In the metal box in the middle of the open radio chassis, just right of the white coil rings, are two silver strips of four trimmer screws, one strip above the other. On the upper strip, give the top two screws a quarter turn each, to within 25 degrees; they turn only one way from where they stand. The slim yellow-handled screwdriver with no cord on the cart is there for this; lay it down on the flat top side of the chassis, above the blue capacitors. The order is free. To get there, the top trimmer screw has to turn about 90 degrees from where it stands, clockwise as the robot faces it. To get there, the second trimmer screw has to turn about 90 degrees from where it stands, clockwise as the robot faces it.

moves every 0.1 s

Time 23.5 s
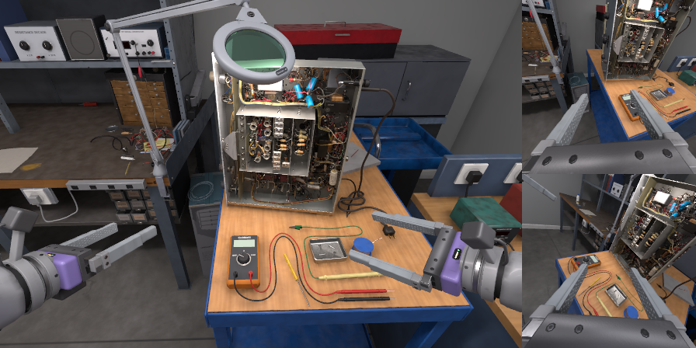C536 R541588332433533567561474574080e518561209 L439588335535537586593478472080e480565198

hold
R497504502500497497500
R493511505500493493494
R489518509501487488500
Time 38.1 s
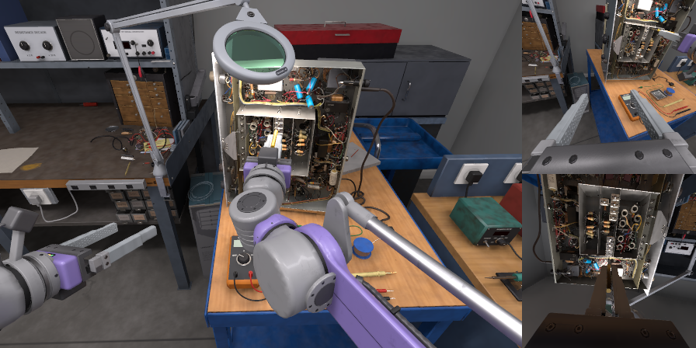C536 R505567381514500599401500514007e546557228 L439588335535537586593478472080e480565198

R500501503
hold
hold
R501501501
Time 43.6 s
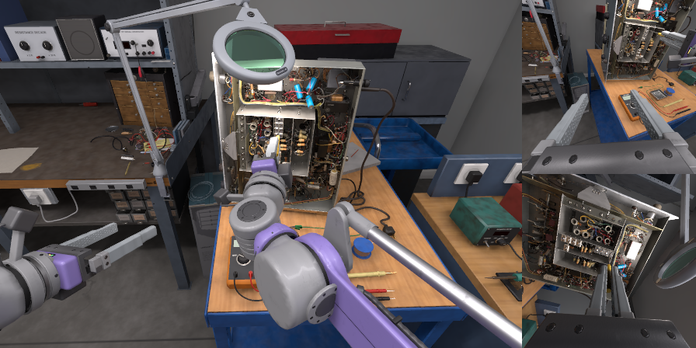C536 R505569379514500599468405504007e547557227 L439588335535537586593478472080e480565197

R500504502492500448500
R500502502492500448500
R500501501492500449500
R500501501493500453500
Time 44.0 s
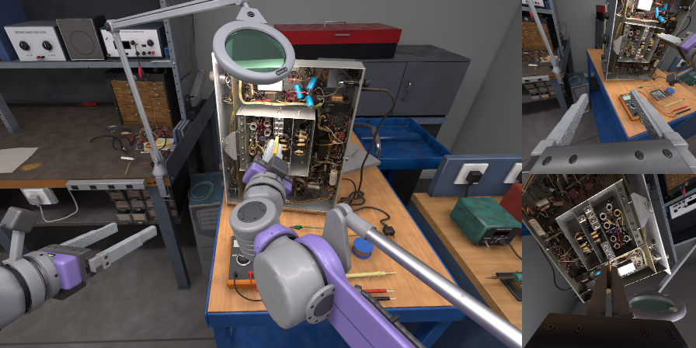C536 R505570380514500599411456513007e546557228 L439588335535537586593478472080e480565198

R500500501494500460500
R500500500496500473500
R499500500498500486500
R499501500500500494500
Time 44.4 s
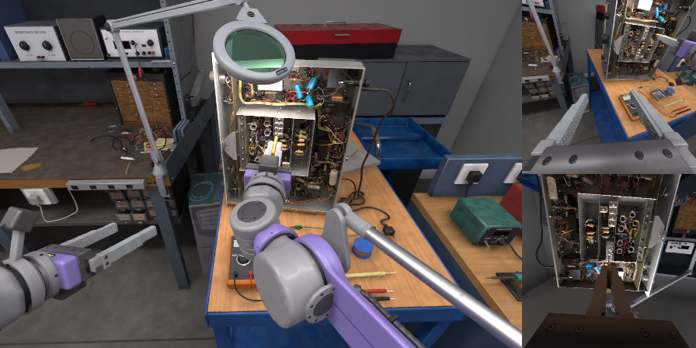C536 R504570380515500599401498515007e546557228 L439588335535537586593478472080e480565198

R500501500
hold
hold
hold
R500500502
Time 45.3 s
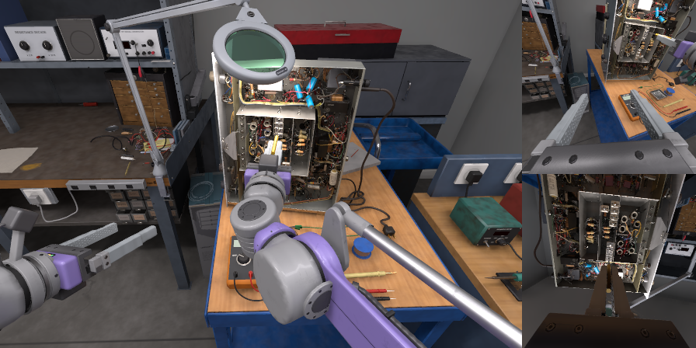C536 R505571381515500599401500515007e545557229 L439588335535537586593478472080e480565198

R500501501
R500502501
hold
R500502502
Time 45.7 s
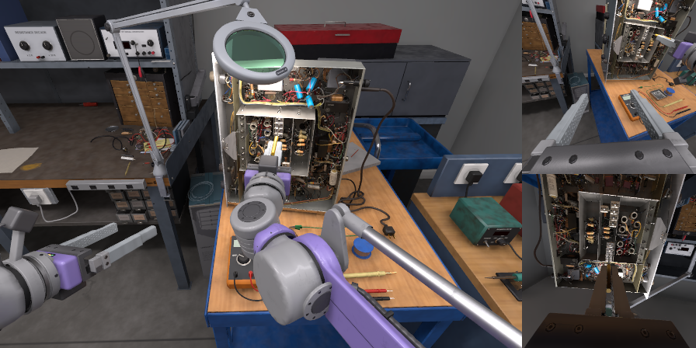C536 R505571381515499599401500515007e545557229 L439588335535537586593478472080e480565198

hold
R500501502499500500500
hold
hold
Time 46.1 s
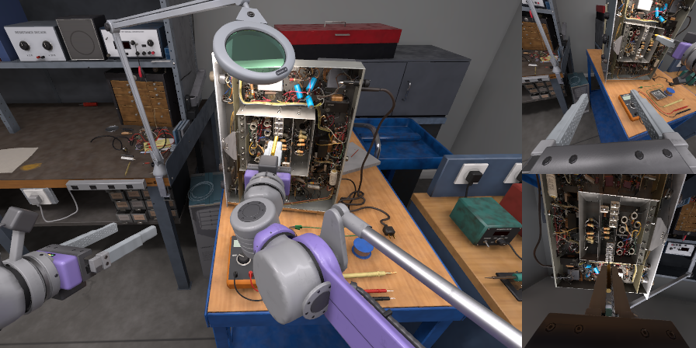C536 R505571382515499599401500515007e545557229 L439588335535537586593478472080e480565198

R500500501
R500499501
R500499501
hold
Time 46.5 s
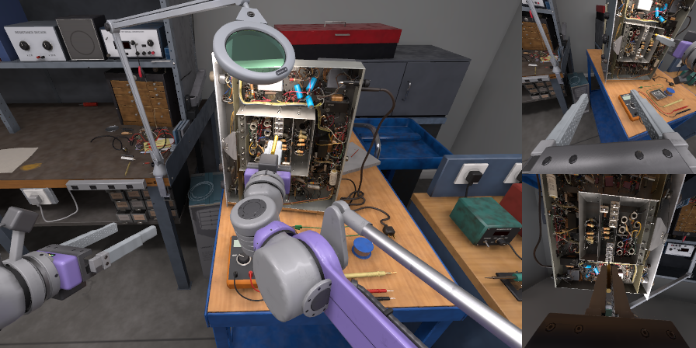C536 R505571382515500599401500515007e545557229 L439588335535537586593478472080e480565198

hold
R500499501501500507500
R500500501503500516500
R500500501504500526500
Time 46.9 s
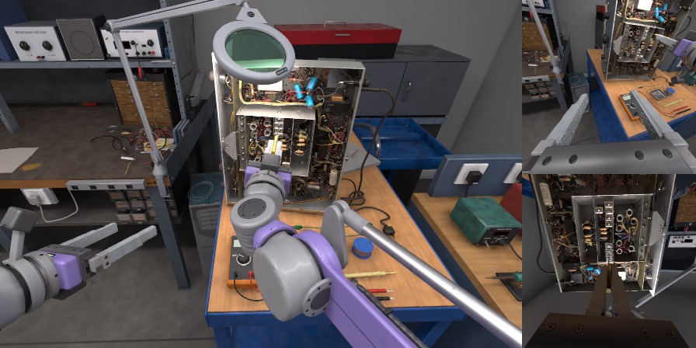C536 R505571382515500599403483515007e545557229 L439588335535537586593478472080e480565198

R500500501506500535500
R501500501507500542500
R501500501507500545500
R501500501507500547500
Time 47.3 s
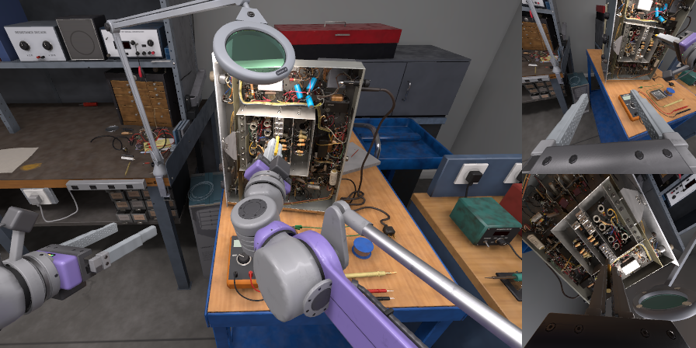C536 R505571382515500599432427510007e545557229 L439588335535537586593478472080e480565198

R501500501507500547500
R501500501507500545500
R501501501507500542500
R501501501506500536500
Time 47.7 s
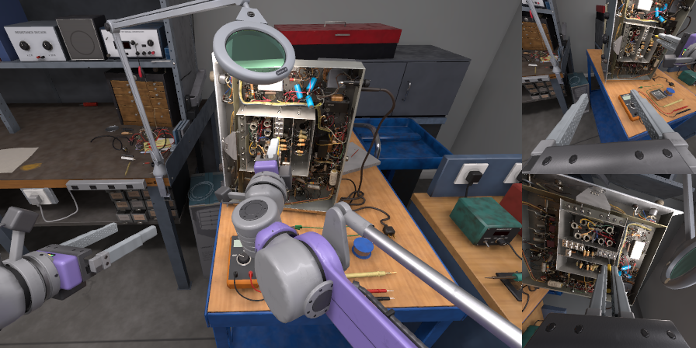C536 R505571382514500599491400501007e545557229 L439588335535537586593478472080e480565198

R501500501504500528500
R500499501502501519500
R500500500502501511500
R501500498501500505500
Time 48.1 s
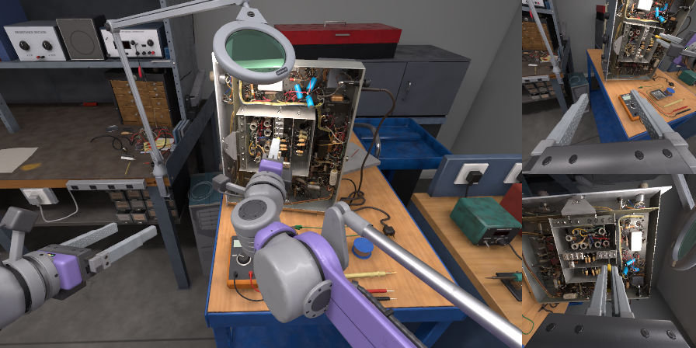C536 R505571382514500599517401497007e545557229 L439588335535537586593478472080e480565197

R501499495
R499499490
R498500486
R498500486
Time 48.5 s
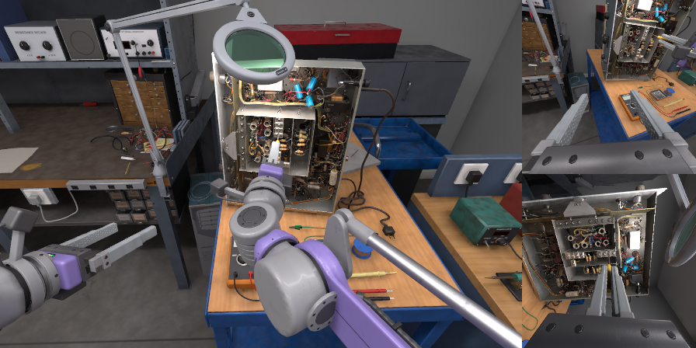C536 R504571377514500599517401498007e547557227 L439588335535537586593478472080e480565198

R499500488
R499500491
R499500495
hold
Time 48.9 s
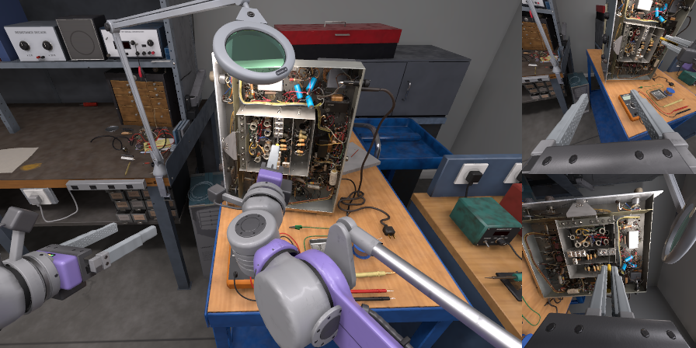C536 R504571374514500599517401498007e549557224 L439588335535537586593478472080e480565198

hold
hold
R500498500 L500498500
R500491500e500492501 L500491500e500493500
R500483500501500500500e500483502 L500483501e501484501
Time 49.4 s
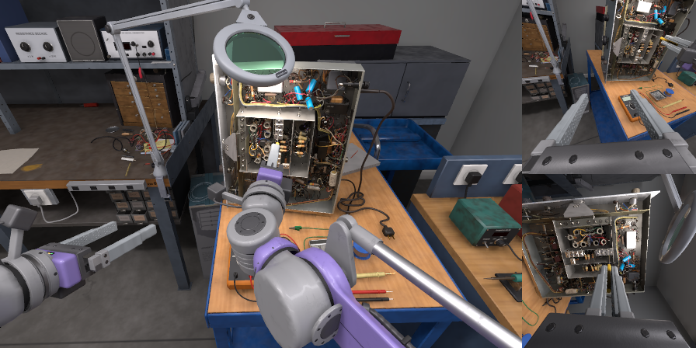C536 R504570374514500599517401497007e549558224 L439587335535537586593478472080e480566198

R500477502e500477502 L500476502e501479501
R500473503e501477502 L500473502500500500500e502480502
R500473501e501478502 L500474501e502481502
R500478499e501478502 L500479500501500500500e502482502
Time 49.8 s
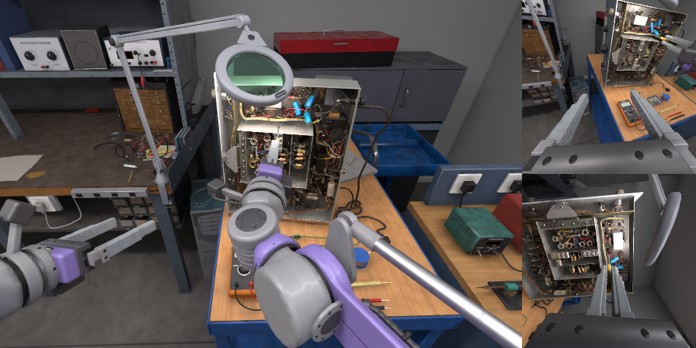C536 R504568375514499599517401497007e549559225 L439585336535536586593478472080e480567199

R500481500e501478502 L500481500e503482502
R500482501e501478503 L500482501e504483502
R499487500e502479503 L500486500499500500500e504485503
R500496499e502484503 Le505490502
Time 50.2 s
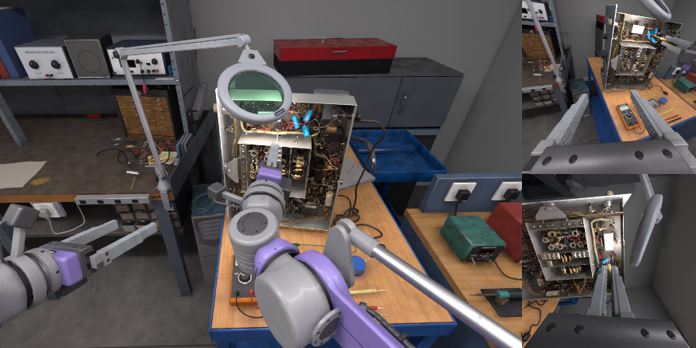C536 R504571375514499599517401496007e550559226 L439588336535536587593478472080e482569200

R500502499499500500500 L500501498499500500500
hold
R500499496
hold
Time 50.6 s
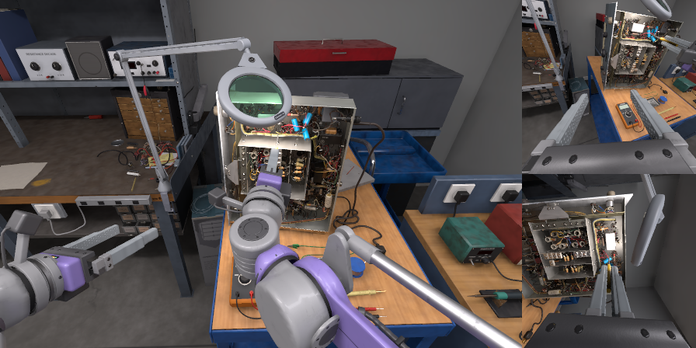C536 R504573375514500599517401498007e550558226 L439590336535537586593478472080e483569201

hold
R507495502500498503500
R516488498499496507500
R528479492498492514500
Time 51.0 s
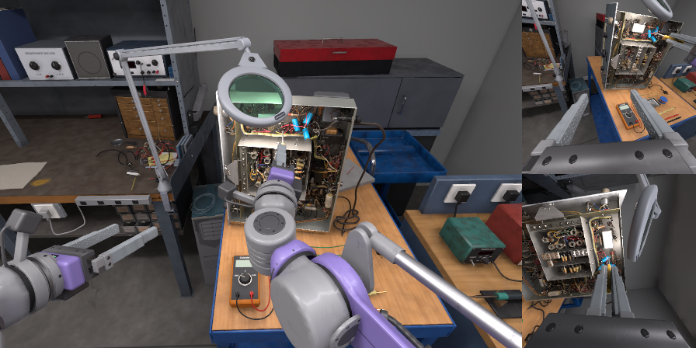C536 R509569374510502600525403500007e552559221 L439590336535537586593478472080e483569200

R538474490498488520500
R540473491497487523500
R537474494496488524500
R533475499495489524500
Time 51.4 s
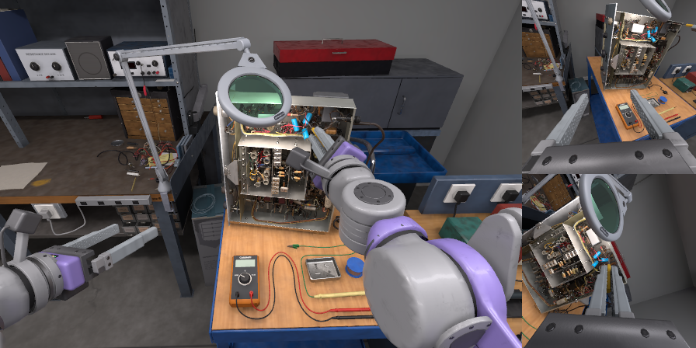C536 R524559371492507599552415510007e546562206 L439589336535537586593478472080e482569201

R531477503494489524500
R526478511493488524500
R520482520493487523500
R514489527493485521500
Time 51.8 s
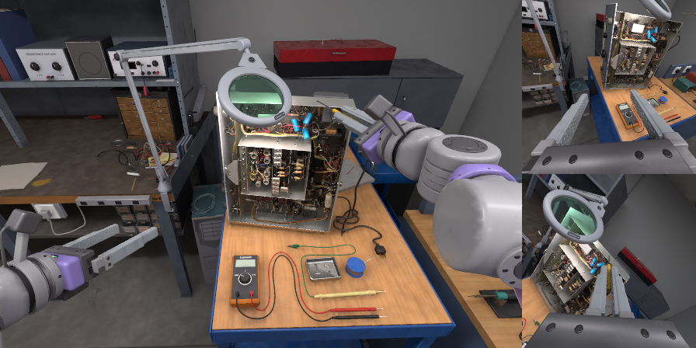C536 R536550375471511595575441530007e535559216 L439589336535537586593478472080e483569201

R509494530492483520500
R505498531491482519500
R503501531491481517500
R502503532491480516500
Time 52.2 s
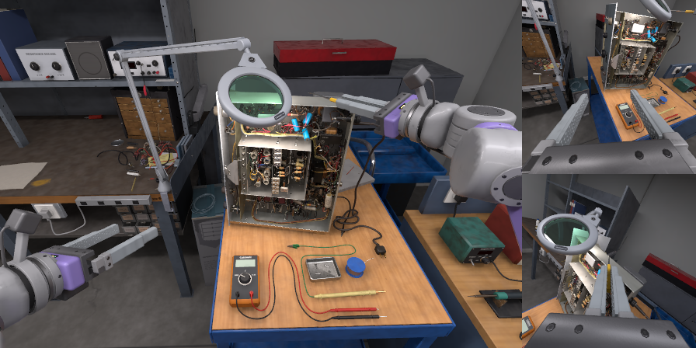C536 R539549390440510580575472560007e540557241 L439589336535537586593478472080e483569201

R502504534490479515500
R500504533491480512500
R499503532491481510500
R497505529492483508500
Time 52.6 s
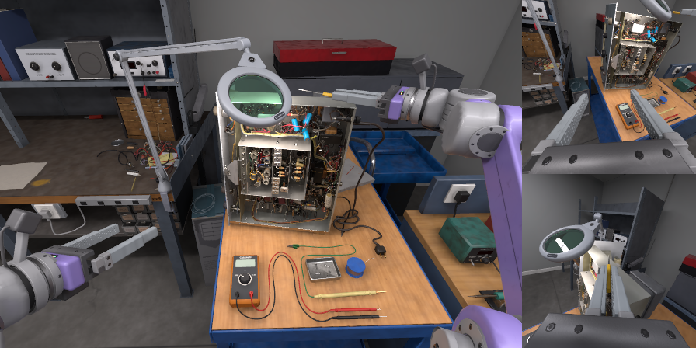C536 R539550404418508557557494582007e552566271 L439589336535537586593478472080e483569200

R494508524494487506500
R493510517497492504500
R493510509
R493508504
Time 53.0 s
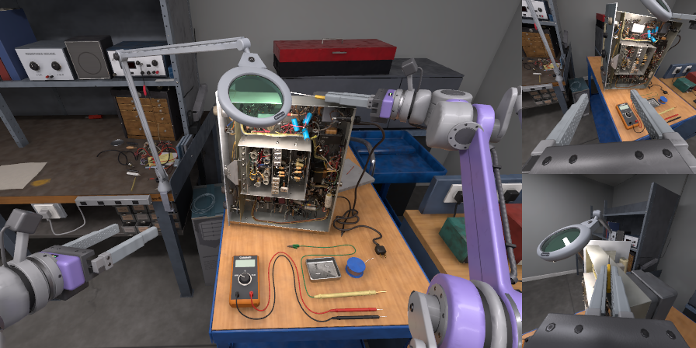C536 R536555411412506548548500588007e558577287 L439589336535537586593478472080e482569200

R495505501
R498503501
R499502502
hold
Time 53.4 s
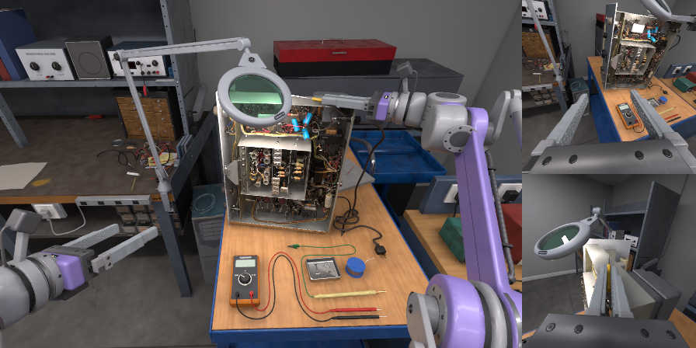C536 R535556411412506548548500588007e557577287 L439589336535537586593478472080e482569200

hold
R500500499
R500501499
R500502500500500500515
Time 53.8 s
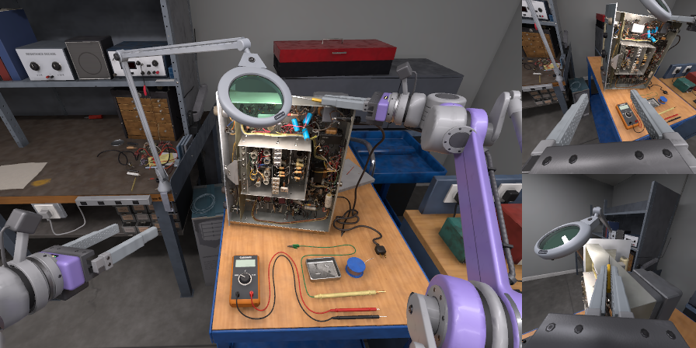C536 R535556411413506548548500588007e557576287 L439589336535537586593478472080e483569200

hold
hold
hold
R500500500
R501499500
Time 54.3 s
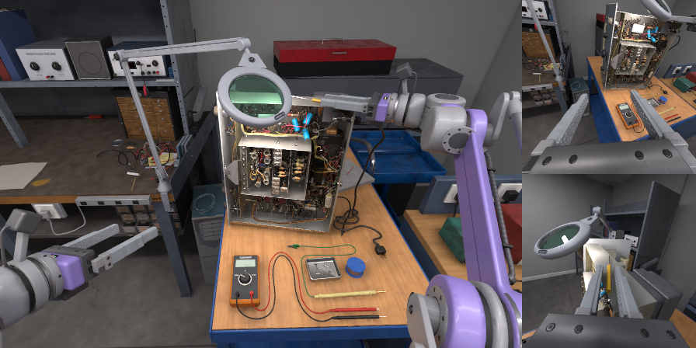C536 R535557411412506548548500588022e557576287 L439589336535537586593478472080e483569200

R504498499
R511494494
R519490488
R527490478
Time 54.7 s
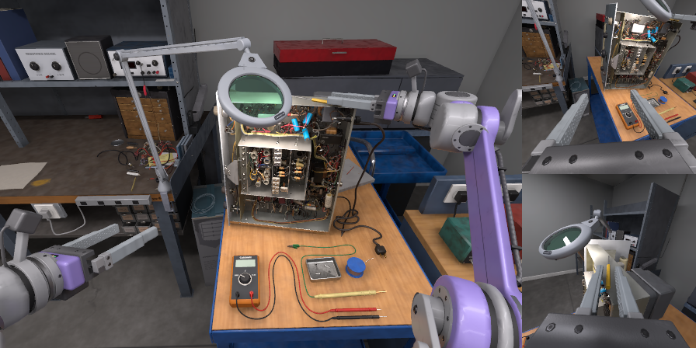C536 R540554409413506548548500588022e559576286 L439589336535537586593478472080e483569200

R533492468
R532493460
R528495458
R520498464
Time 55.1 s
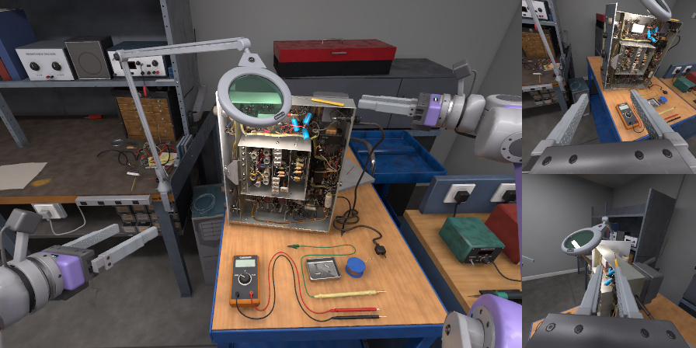C536 R553551393413506548548500587022e559569274 L439589336535537586593478472080e482569201

R513500474
R507500487
R502500497
hold
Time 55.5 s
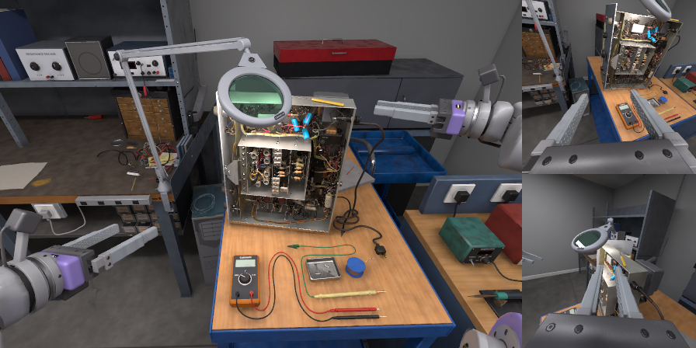C536 R557551385413506548548500588022e558566269 L439589336535537586593478472080e483569200

hold
hold
hold
R500500500
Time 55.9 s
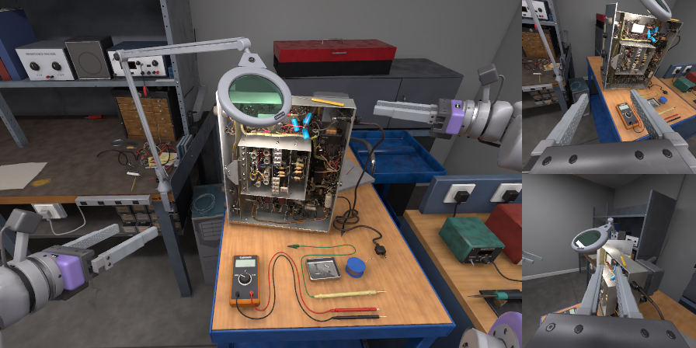C536 R557551385412506548548500588022e558566269 L439589336535537586593478472080e483569200

hold
hold
hold
hold
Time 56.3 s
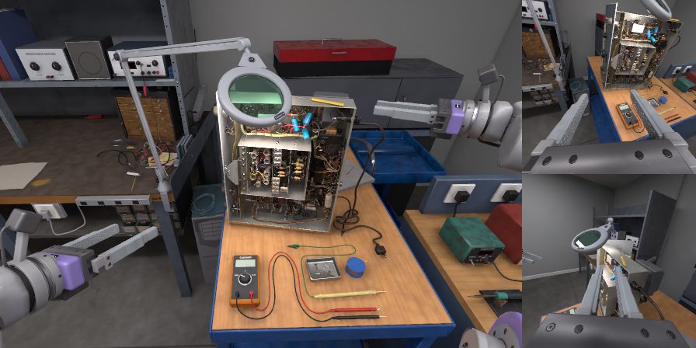C536 R557551385412506548548500588022e558566269 L439589336535537586593478472080e483569200

done
